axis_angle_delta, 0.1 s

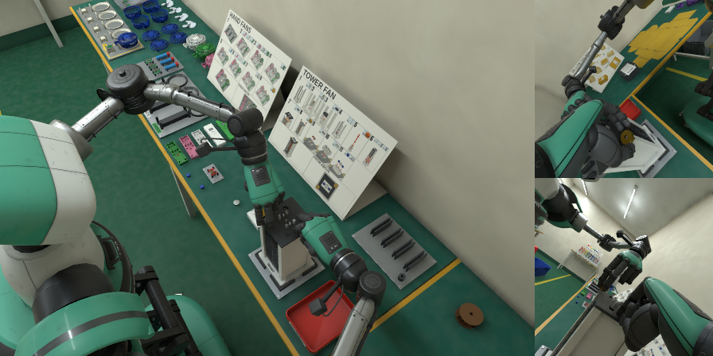R 481 -140 242, 0 72 -70, 0 70 72, 0, tips 21 44 80, 18 45 124, 6 43 75, -10 40 66, -22 39 59. L 432 -59 255, 0 1 -100, 23 97 1, 29, tips 15 -24 124, 24 -68 125, 6 -69 125, -10 -41 59, -22 -40 54. Base. Camera 214 -474 985, 31 53 -79, 84 -55 -4

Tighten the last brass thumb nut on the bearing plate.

right position: 0.0 -0.2 -0.6; rotation: -0.88 0.44 -0.16 0.4; thumb: 0.0 0.0 0.0; index: 0.3 -1.2 -0.6; middle: 0.0 0.0 0.0; ring: 0.0 0.0 0.0; little: 0.0 0.0 0.0
left position: 0.1 -0.2 0.0; rotation: -0.02 0.00 1.00 26.0; gripper: 2.8; thumb: 0.0 0.0 0.1; index: 0.0 0.0 0.0; middle: 0.0 0.1 0.0; ring: 0.0 0.1 0.4; little: 0.1 0.1 0.3
base: 0.0 0.0 0.0
